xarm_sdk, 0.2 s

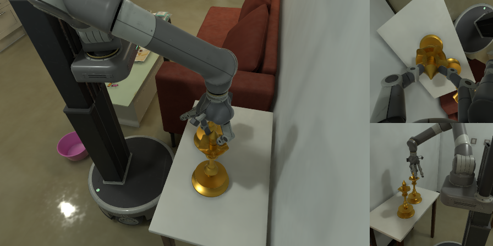R 499 -305 1025, 0 0 -100, -71 70 0, 33, tips 0 -29 176, 30 125 157, 0 27 178, -30 124 157. Base. Camera 467 -830 1672, -8 66 -74, 100 8 -4
arm.set_servo_cartesian([499.1, -305.0, 1025.5, 180.0, -0.1, -134.7])
arm.set_gripper_position(184)
arm.move_thumb(0.0, -29.3, 175.9)
arm.move_index(30.3, 124.6, 156.9)
arm.move_middle(0.0, 27.0, 177.7)
arm.move_ring(-30.3, 124.3, 157.0)
base.move(0.0, 0.0, 0.0)

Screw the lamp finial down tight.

arm.set_servo_cartesian([498.9, -306.2, 1025.3, 180.0, -0.1, -124.7])
arm.set_gripper_position(141)
arm.move_thumb(0.0, -28.3, 175.9)
arm.move_index(30.3, 125.6, 156.9)
arm.move_middle(0.0, 23.0, 177.7)
arm.move_ring(-30.3, 125.3, 157.0)
base.move(0.1, 0.0, 0.0)
